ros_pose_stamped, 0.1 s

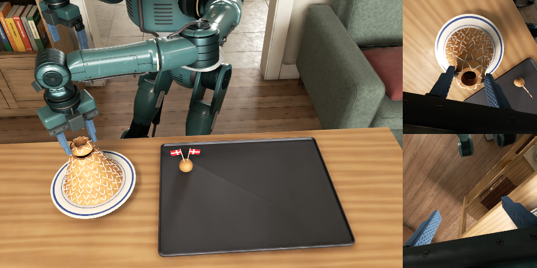R 318 -152 239, 0 0 -100, 0 100 0, 110. L 579 134 199, 0 0 -100, -94 34 0, 54. Base. Camera 904 663 802, -59 -36 -72, -52 86 0
right_pose: {position: {x: 0.3176, y: -0.1523, z: 0.2394}, orientation: {x: 0.000, y: 1.000, z: 0.000, w: 0.000}}
right_gripper: {position: 0.1100}
left_pose: {position: {x: 0.5794, y: 0.1344, z: 0.1995}, orientation: {x: -0.575, y: 0.818, z: 0.001, w: 0.002}}
left_gripper: {position: 0.0536}
base: {forward: 0.0000, left: 0.0000, turn_left: 0.000}

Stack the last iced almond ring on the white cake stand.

right_pose: {position: {x: 0.3174, y: -0.1520, z: 0.2395}, orientation: {x: 0.000, y: 1.000, z: 0.000, w: 0.000}}
left_pose: {position: {x: 0.5809, y: 0.1350, z: 0.1956}, orientation: {x: -0.575, y: 0.818, z: 0.000, w: 0.003}}
left_gripper: {position: 0.0475}
